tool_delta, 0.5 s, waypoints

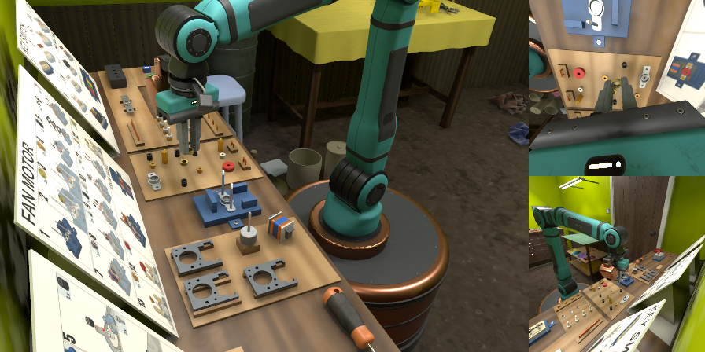R -118 478 776, 0 100 0, -75 0 -66, 16. Camera 565, 4 57 82, 100 -7 0

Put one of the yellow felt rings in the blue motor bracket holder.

R602492490500501509496
